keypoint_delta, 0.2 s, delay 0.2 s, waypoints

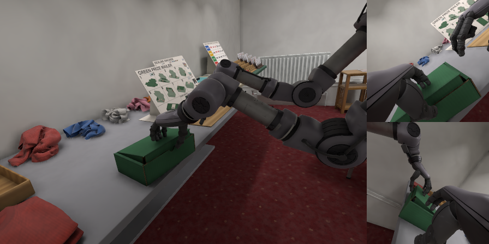R 14 280 748, -37 86 -35, -62 -51 -60, 68, tips 15 4 124, 24 89 126, 5 86 125, -11 40 66, -27 38 60. L -69 283 593, -22 95 20, 73 30 -62, 51, tips 14 -19 125, 24 -84 125, 5 -86 125, -14 -81 122, -34 -78 109. Base. Camera 1150, -4 36 93, 99 11 0

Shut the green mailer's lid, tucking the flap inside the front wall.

R508492507501503500496496495t500500500i500499500m500503500r500500499l500500498 L499508504550502456502514496t501517500i501488500m500487500r499488500l497486499 B500500500
